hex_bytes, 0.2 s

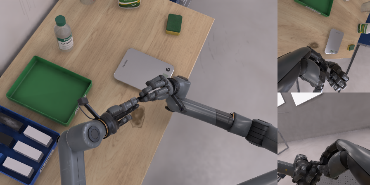R 92 959 454, -86 -11 -50, 13 -99 -1, 7, tips 15 37 122, 25 61 124, 6 61 123, -14 43 57. L 59 955 433, 84 0 55, 16 -96 -25, 7, tips 20 -36 122, 25 -66 125, 6 -53 122, -14 -42 56. Camera 1223, 7 89 44, 100 -8 0

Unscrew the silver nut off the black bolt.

7FD8058047FC807740FF080D8097F68008008008008008008008008007FC80F7FB7F780172BFFF7F47FF7FF800800800800800800800800800
